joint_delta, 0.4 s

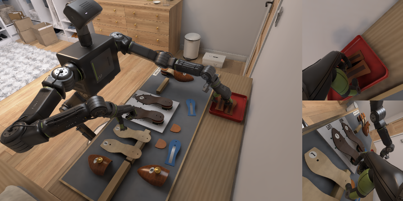R joints 73 74 -64 126 103 -60 -51, 391 -205 123, 36 0 -93, -5 100 -2, 37, tips 15 11 113, 15 83 114, 6 44 74, -10 40 66, -21 39 59. L joints 72 10 -41 33 28 -60 14, 742 219 23, 2 10 -99, -100 -1 -2, 22, tips 17 -21 107, 17 -71 108, 6 -45 63, -10 -43 56, -22 -42 51. Torso joints 328. Base. Camera 758 -614 775, -37 62 -69, 88 47 -5

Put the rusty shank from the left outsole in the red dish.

Rt500501500i500500500m500500500r500500500l500500500 L499500500496500504499485t500493497i501508497m500500500r500500500l500499499
